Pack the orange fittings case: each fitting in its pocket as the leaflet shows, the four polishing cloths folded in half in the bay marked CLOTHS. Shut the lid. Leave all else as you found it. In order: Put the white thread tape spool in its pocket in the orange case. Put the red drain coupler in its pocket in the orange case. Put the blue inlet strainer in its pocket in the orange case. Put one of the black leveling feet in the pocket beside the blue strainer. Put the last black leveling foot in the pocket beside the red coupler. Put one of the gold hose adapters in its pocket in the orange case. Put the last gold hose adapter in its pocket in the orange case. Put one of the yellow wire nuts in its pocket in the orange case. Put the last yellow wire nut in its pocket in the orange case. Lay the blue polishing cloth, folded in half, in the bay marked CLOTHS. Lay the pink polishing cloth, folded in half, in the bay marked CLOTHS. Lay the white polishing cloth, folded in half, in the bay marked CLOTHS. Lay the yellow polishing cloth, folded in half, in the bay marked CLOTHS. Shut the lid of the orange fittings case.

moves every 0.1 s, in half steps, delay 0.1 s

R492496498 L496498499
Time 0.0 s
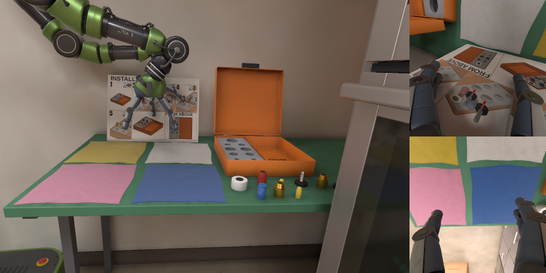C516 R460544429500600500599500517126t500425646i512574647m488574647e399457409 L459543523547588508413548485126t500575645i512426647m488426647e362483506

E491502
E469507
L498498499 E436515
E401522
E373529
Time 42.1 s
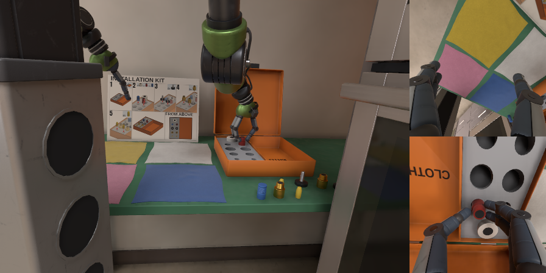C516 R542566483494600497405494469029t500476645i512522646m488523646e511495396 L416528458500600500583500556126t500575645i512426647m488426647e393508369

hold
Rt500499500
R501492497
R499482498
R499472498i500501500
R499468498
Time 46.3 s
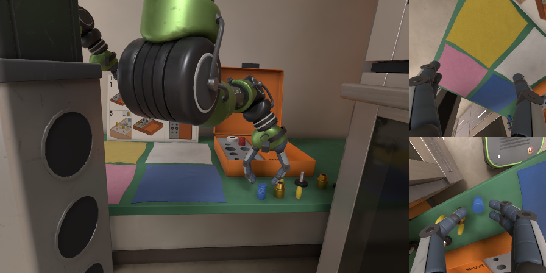C516 R544572399500600500403500526040t500471646i512528646m488528647e490504327 L416527458500600500583500556126t500575645i512426647m488426647e393508370

hold
R499504498
hold
hold
Rt500509500i500492500m500492500
R502500499497500499500t500513500i500489500m500488500
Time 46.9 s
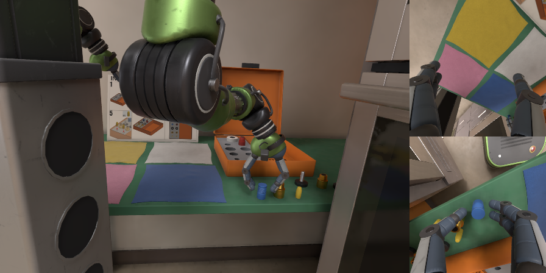C516 R544575399500600500403500526036t500473646i512527646m488527647e490504327 L416528458500600500583500556126t500575645i512426647m488426647e393508370

Rt500513500i500489500m500488500
Rt500506500i500489500m500489500
Rt500501500i500495500m500498500
Rt500503499i500501500m500498499
Rt500508497i500499499m500496498
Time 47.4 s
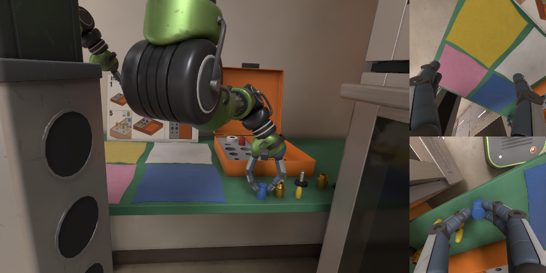C516 R544576399500600499403501526017t500483646i512516647m488517647e491505328 L416528458500600500583500556126t500575645i512426647m488426647e393508370

Rt500512496i500495498m500493498
R499490498t500513495i500492497m500490497
R499472498t500511496i500491497
R499452498m500489496
R499440498
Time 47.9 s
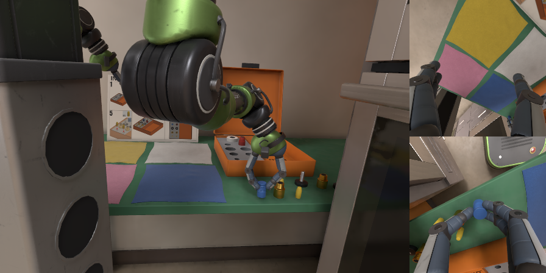C516 R544572399501600499403501526014t500485645i512516646m488518647e490504327 L416528458500600500583500556126t500575645i512426647m488426647e393508370

R498432501
R498426505500498500500
R496422518500494500500
R493422536501490502500
R489436555501486502500
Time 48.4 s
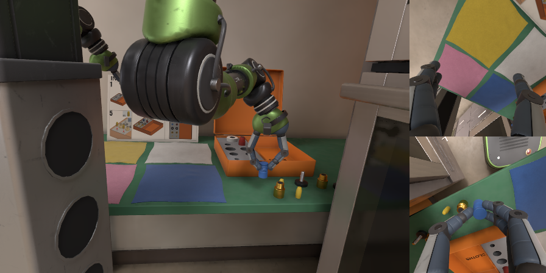C516 R543555403500600500403500523014t500485645i512516646m488517647e491505328 L416527457500600500583500556126t500575645i512426647m488426647e393508370

R487460566500484500500
R485482573500484500500
R483494580500484500500
R482498589500484500500
R479498598500484500500
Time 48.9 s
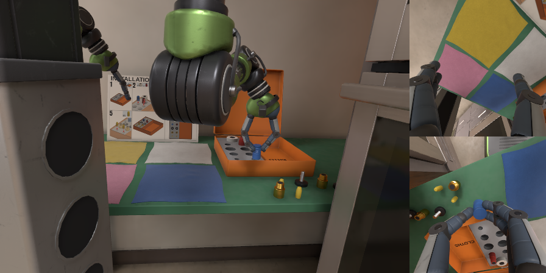C516 R541552418501600499401501512014t500485645i512516646m488517647e498507339 L416528458500600500583500556126t500575645i512426647m488426647e393508370

R479498605501484502500
R478498609503484501500
R477498612503484501500
R475498612502484499500
R475496612500484500500
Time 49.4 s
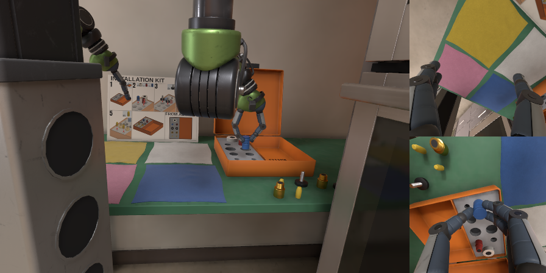C516 R536552441500600499400500500014t500485645i512516646m488517647e503508357 L416528458500600500583500556126t500575645i512426647m488426647e393508370

R477498610500484500500
R477496605503486501500
R480498600503486501500
R481496593502486499500
R481498587502486499500
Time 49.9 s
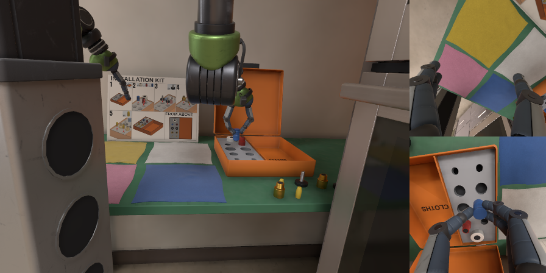C516 R531552464500600499401500490014t500485645i512516646m488517647e504504377 L416528458500600500583500556126t500575645i512426647m488426647e393508369

R483498578502488499500
R486502568501490502500
R487510560500490500500
R490520550500490500500
R492520537
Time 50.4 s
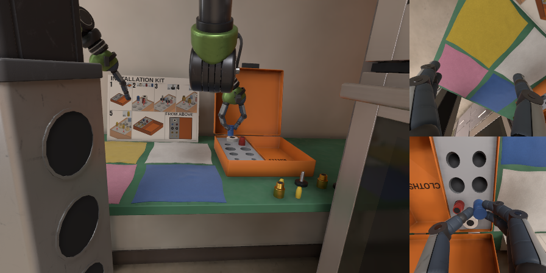C516 R528554480501600499402500481014t500485645i512516646m488517647e504499390 L416528458500600500583500556126t500575645i512426647m488426647e393508369

R496512520
hold
hold
hold
hold
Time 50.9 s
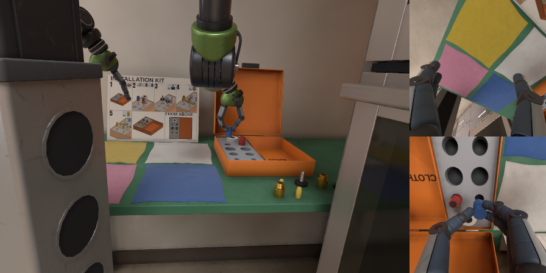C516 R528555481501600499402500480014t500485645i512516646m488517647e504498392 L416527457500600500583500556126t500575645i512426647m488426647e393508369

hold
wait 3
R499506498501490502500
R499514498501480504500
R499524498501470504500
R500526500501466504500
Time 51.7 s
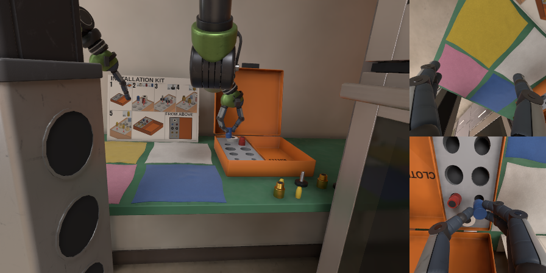C516 R528557482499600499404499471014t500485645i512516646m488517647e504499391 L416528458500600500583500556126t500575645i512426647m488426647e393508369

R501526497499466504500
R501524497499470504500
R501516497501480504500t500509497i500491497m500488496
hold
R499500498
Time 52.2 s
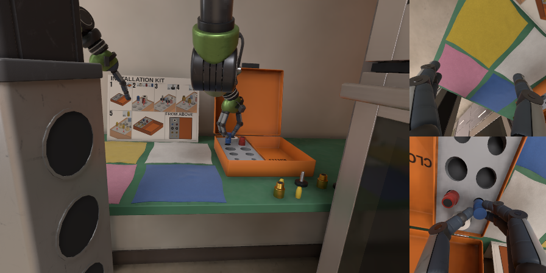C516 R528562482497600499411497454014t500485646i512516646m488517647e505500388 L416528458500600500583500556126t500575645i512426647m488426647e393508369

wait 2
R499500498
R499502498498500501500
R499506498
R499506498
R499508498
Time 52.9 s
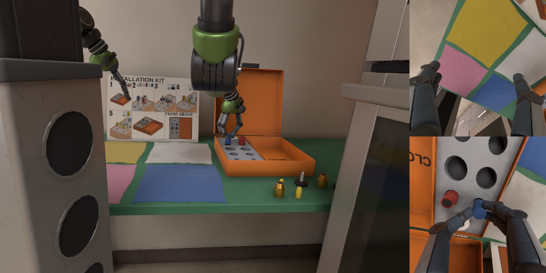C516 R528563482496600498411496454014t500485646i512515646m488517647e505500388 L416528458500600500583500556126t500575645i512426647m488426647e393508369

R499508498
R499508498
R499508498
R499506498
R499506498
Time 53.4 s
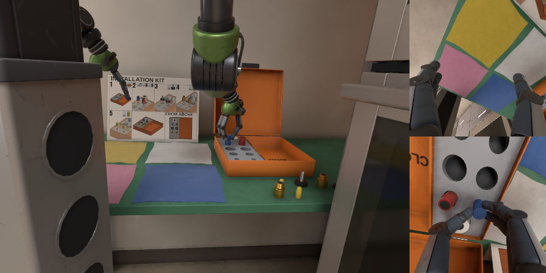C516 R528565482496600498411496454014t500485646i512515646m488517647e505500389 L416527458500600500583500556126t500575645i512426647m488426647e393508369

R499506498
R499508498
R501508497
R501508497
R501506497
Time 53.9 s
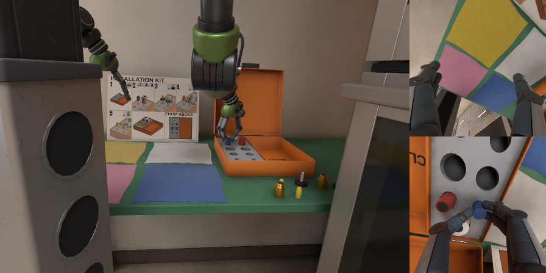C516 R528567482496600498412496454014t500485646i512515646m488517647e505499389 L416528458500600500583500556126t500575645i512426647m488426647e393508369

hold
hold
R499502498t500507497i500494497m500492497
Rt500502499i500498499m500497499
Rt500499500i500501500m500501500
Rt500498500i500502500m500502500
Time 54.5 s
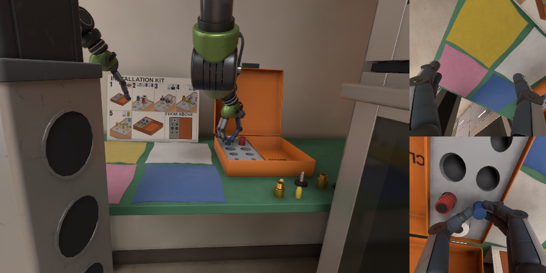C516 R528567482496600499411496454016t500483646i512516646m488518647e505499389 L416528458500600500583500556126t500575645i512426647m488426647e393508369

Rt500497500i500503500m500503500
Rt500496500i500504500m500504500
Rt500493500i500507501m500506500
Ri500505501m500504500
Ri500503500m500502500
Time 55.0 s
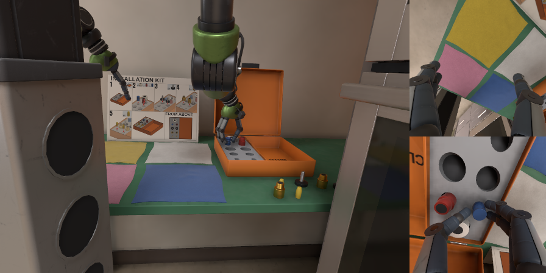C516 R528567482496600498411496454030t500476646i512523647m488524647e505499389 L416528458500600500583500556126t500575645i512426647m488426647e393508369

Rt500499500
hold
R499490498
R499480498
R499470498
R499466498
R499468498
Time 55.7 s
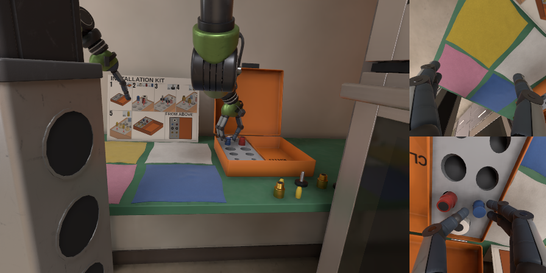C516 R528564482496600499411496454031t500475646i512524646m488524647e505500388 L416528458500600500583500556126t500575645i512426647m488426647e393508369

R499472498
R499480498
hold
hold
hold
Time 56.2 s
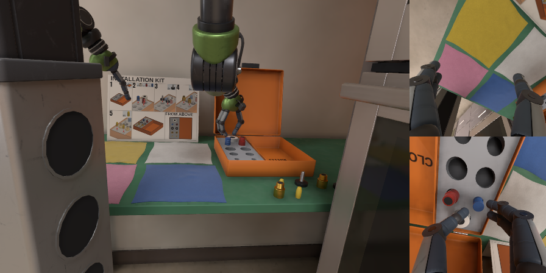C516 R528560482496600498411496454031t500475646i512524646m488524647e505500388 L416528458500600500583500556126t500575645i512426647m488426647e393508369

R511484488499500498500t500498500i500502500m500501500
R519470476501502496500
R532460464502502493500
R537460455502502493500t500497500i500503500m500504500
R544470451502502495500t500489500i500511500m500512500
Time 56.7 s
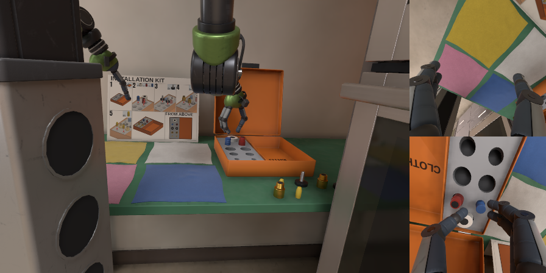C516 R532554477499600499411499454036t500473646i512526647m488526647e506502383 L416528458500600500583500556126t500575645i512426647m488426647e393508369

R549484445501504497500t500488500i500512500m500512500
R555494439500506500500
R560498435500506500500
R565500431500506500500
R567500426499506498500
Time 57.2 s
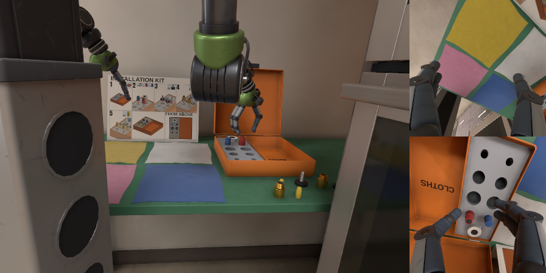C516 R544553465500600500409500458059t500461646i512537646m488537647e507505373 L416528458500600500583500556126t500575645i512426647m488426647e393508369

R569500423499508498500
R570500421499508498500
R572502420500510500500
R572504420500510500500
R572504420500510500500
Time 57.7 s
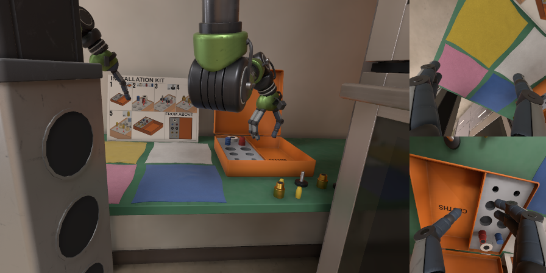C516 R559553449500600500407500463059t500461646i512537646m488537647e507507364 L416527457500600500583500556126t500575645i512426647m488426647e393508369

R572506420499510498500
R569506423499510498500
R567506426499510498500
R562506430500510500500
R557508434500508500500
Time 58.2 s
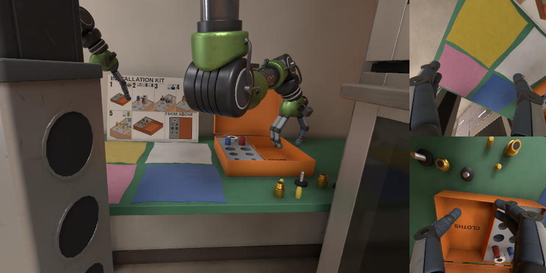C516 R573554433500600500405500470059t500461646i512537646m488537647e507507358 L416527457500600500583500556126t500575645i512426647m488426647e393508370

R551508440500508500500
R546506448499508498500
R530502464
hold
hold
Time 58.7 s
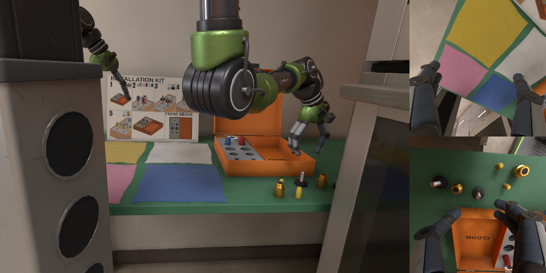C516 R582556423500600500403500475059t500461646i512537646m488537647e506508356 L416527457500600500583500556126t500575645i512426647m488426647e393508370

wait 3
Ri500501500m500501500
Rt500494501i500506501m500506501
Rt500483503i500517503m500518502
Rt500473502i500528502m500528501
Rt500474499i500528499m500528499
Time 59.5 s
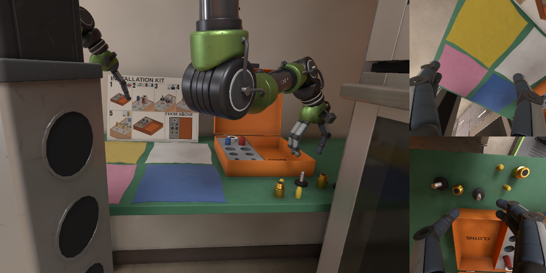C516 R582556423501600500403500475082t500450648i512549649m488549649e506508355 L416527458500600500583500556126t500575645i512426647m488426647e393508370

Rt500480497i500520497m500520497
hold
hold
hold
R499500498t500504500i500496500m500496500
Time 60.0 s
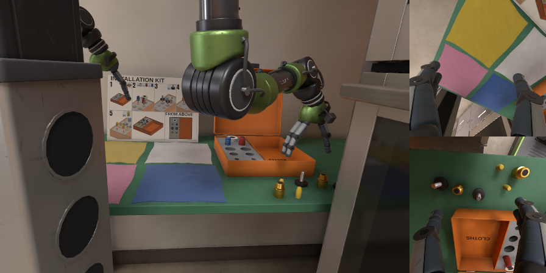C516 R582556423501600500403500475126t500425646i512574647m488574647e506508355 L416527458500600500583500556126t500575645i512426647m488426647e393508370

R499502498t500512500i500488500m500488500
R499504498500498500500m500488500
R500504500t500510499i500490499m500489499
R499506498t500510499i500490499m500489499
R499506498500498500500t500511500i500489500m500488500
R499506498t500512500i500488500m500487500
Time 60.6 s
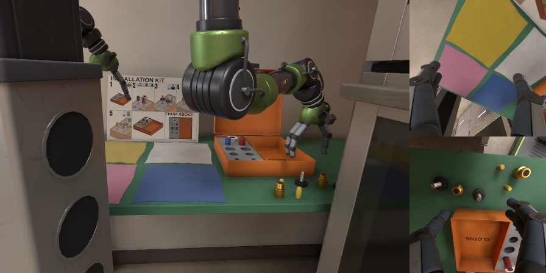C516 R582557423500600499404500474092t500444645i512554646m488553646e506508355 L416527458500600500583500556126t500575645i512426647m488426647e393508370

R499506498t500512500i500488500m500487500
R499506498500498500500t500512500i500488500m500488500
R499506498t500512500i500488500m500488500
R499508498500498500500t500512500i500488500m500488500
R497508499500498500500t500512500i500488500m500488500
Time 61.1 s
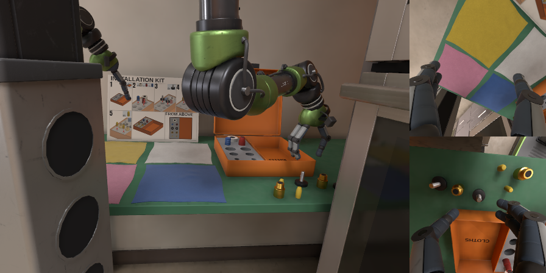C516 R582559423500600499404500473059t500460646i512538647m488536646e506508355 L416527458500600500583500556126t500575645i512426647m488426647e393508370

R498508501t500512500i500488500m500488500
R498508501501496502500t500512500i500488500m500490500
R500508500t500504499i500497499m500497499
R499508498t500503500i500498500m500498500
R499508498502498499500t500502500i500498500m500499500
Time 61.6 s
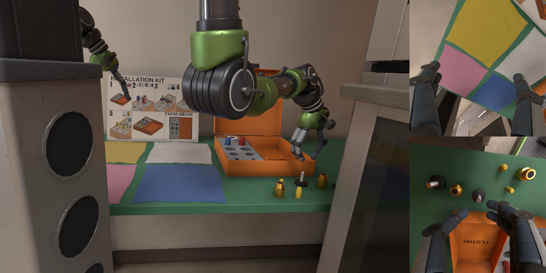C516 R582561424500600499404499471031t500475645i512524646m488523646e507508356 L416527458500600500583500556126t500575645i512426647m488426647e393508370

R499508498t500507498i500495499m500495499
R499508498t500501500i500499500m500499500
R499508498500498500500t500504499i500497499m500497499
R499508498500496500500t500499501i500500501m500501501
R499508498t500502500i500498500m500499500
